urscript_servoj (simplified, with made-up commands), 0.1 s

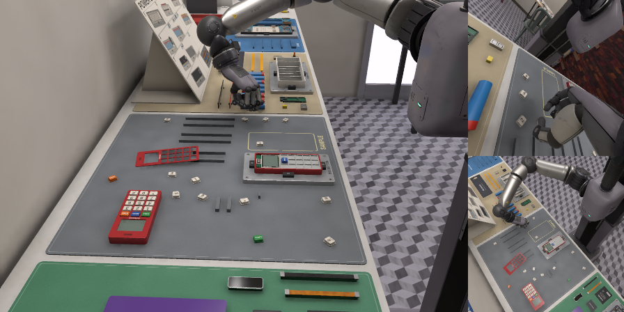R joints 112 48 50 83 141 88 56, 445 -205 38, 1 1 -100, -80 60 0, 6, tips 14 26 91, 15 53 92, 6 36 62, -8 34 56. Torso joints 726. Base. Camera 417 764 473, 5 -86 -50, -100 -6 -1
servoj([1.9597, 0.8339, 0.8720, 1.4415, 2.4646, 1.5397, 0.9827])
rq_move(235)
set_thumb([0.014, 0.026, 0.091])
set_index([0.015, 0.053, 0.092])
set_middle([0.006, 0.036, 0.062])
set_ring([-0.008, 0.034, 0.056])
set_torso([0.726])
set_base([0.000, 0.000, 0.0000])

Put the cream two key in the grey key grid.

servoj([1.9206, 0.8295, 0.8578, 1.3759, 2.4635, 1.5400, 0.9575])
rq_move(234)
set_index([0.014, 0.053, 0.092])
set_ring([-0.008, 0.034, 0.055])
set_base([0.000, 0.000, -0.0001])
